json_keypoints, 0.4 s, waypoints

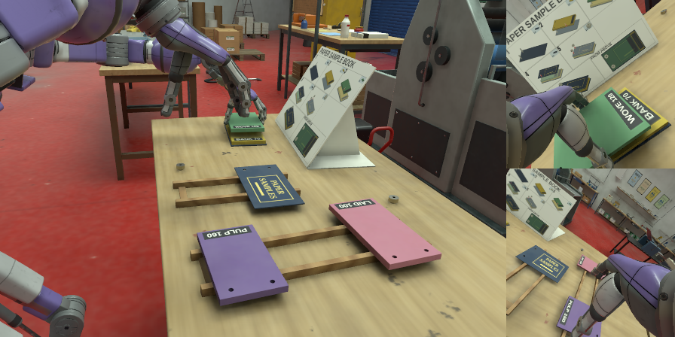R 450 -185 251, 0 0 -100, 100 0 0, 96, tips 15 -12 123, 21 106 124, 4 106 125, -13 107 122. L 645 395 43, -2 -1 -100, -99 12 2, 96, tips 20 12 123, 21 -103 124, 4 -105 125, -14 -100 122. Base. Camera 382 -791 419, 22 89 -41, 97 -23 3
{"right": {"points": [450.1, -185.1, 371.2, 392.1, -185.1, 251.2, 508.1, -185.2, 251.2], "thumb": [15.0, -12.0, 123.1], "index": [21.1, 105.6, 124.2], "middle": [4.0, 106.3, 125.3], "ring": [-12.5, 106.7, 121.6]}, "left": {"points": [646.8, 395.7, 163.4, 587.1, 402.1, 44.4, 702.1, 387.7, 42.4], "thumb": [20.2, 12.3, 122.8], "index": [21.2, -102.9, 123.7], "middle": [4.0, -105.0, 125.4], "ring": [-14.4, -100.4, 121.9]}, "base": [0.0, 0.0, 0.000]}

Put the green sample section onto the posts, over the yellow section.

{"right": {"points": [450.0, -185.3, 371.2, 392.1, -185.2, 251.2, 508.1, -185.3, 251.2]}, "left": {"points": [646.3, 396.3, 157.6, 591.4, 402.1, 38.5, 696.9, 389.0, 36.7], "thumb": [16.5, -5.3, 125.4], "index": [21.9, -91.3, 125.8], "middle": [3.9, -105.4, 125.7], "ring": [-13.6, -86.9, 123.3]}}
